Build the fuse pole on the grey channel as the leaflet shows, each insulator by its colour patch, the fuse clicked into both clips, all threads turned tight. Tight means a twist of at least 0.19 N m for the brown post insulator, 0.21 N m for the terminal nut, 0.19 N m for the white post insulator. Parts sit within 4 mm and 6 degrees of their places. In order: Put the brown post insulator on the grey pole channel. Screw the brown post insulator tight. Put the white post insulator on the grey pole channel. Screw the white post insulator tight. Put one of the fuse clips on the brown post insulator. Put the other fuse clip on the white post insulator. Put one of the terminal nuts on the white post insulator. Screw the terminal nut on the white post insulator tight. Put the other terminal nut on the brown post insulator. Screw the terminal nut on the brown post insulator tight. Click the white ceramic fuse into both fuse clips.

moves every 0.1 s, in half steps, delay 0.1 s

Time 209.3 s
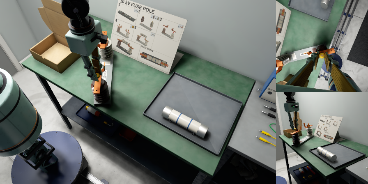C553 R448680414500600500463500407026e404486406

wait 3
R500500500
hold
hold
R499508498
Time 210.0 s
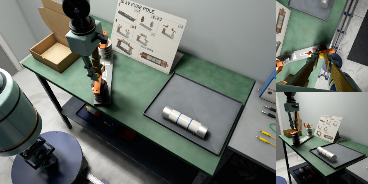C553 R448680414500600500463500407026e404486406

R499514498
R500518500
R500514500
R500514500
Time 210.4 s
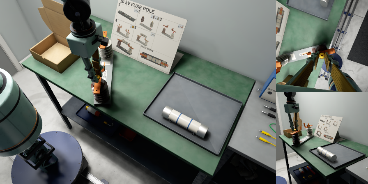C553 R447683413500600500463500407026e407487406

R500514500
R500512500
R500510500
R500508500
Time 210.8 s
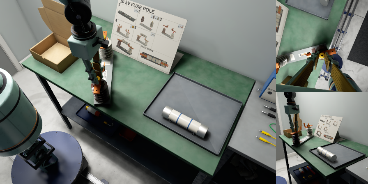C553 R447685413500600500463500407026e410489407

hold
hold
R500506500501532502500
R500506500501566502500
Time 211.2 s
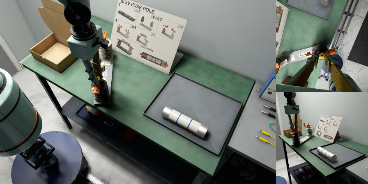C553 R447685413500600500456500410025e410489407

R500506500500584500500
R500506500500584500500
R500506500500584500500
R499506498500584500500
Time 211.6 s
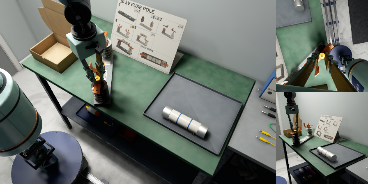C553 R448685413500600500413500451025e410489407

R499506498500584500500
R499506498500586500500
R499506498500586500500
R497506499500584500500
